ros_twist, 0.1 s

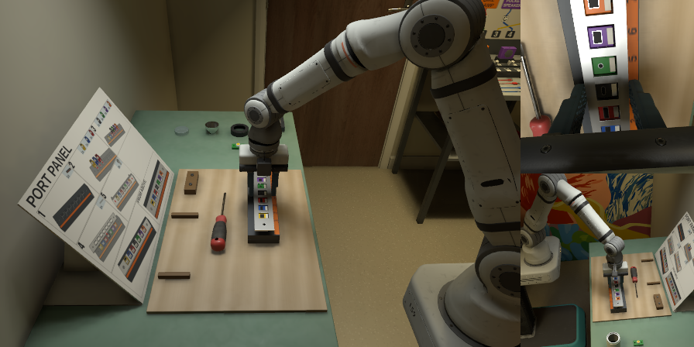R 467 -327 64, -1 0 -100, -100 2 1, 44. Base. Camera 529 409 674, -6 -80 -60, -100 5 3

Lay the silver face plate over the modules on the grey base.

twist: {linear: {x: 0.002, y: -0.001, z: -0.017}, angular: {x: 0.00, y: 0.00, z: 0.00}}
gripper: {position: 0.034}
cmd_vel: {linear: {x: 0.000, y: 0.000}, angular: {z: 0.00}}
